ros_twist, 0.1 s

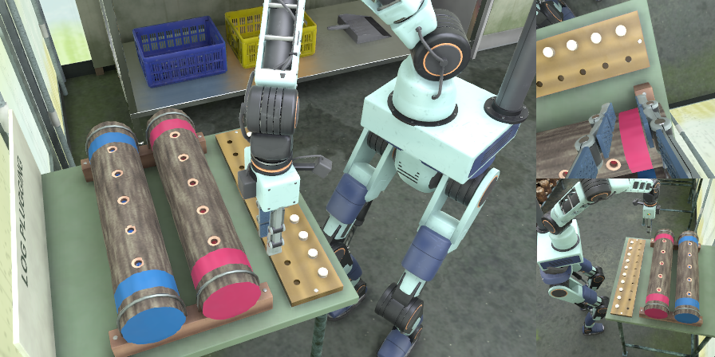R 493 5 162, 1 -1 -100, 40 91 0, 32. Base. Camera 893 420 887, -49 -51 -71, -72 69 0

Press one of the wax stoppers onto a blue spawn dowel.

twist: {linear: {x: -0.174, y: 0.122, z: -0.104}, angular: {x: 0.00, y: 0.00, z: 0.00}}
gripper: {position: 0.032}
cmd_vel: {linear: {x: 0.000, y: 0.000}, angular: {z: 0.00}}
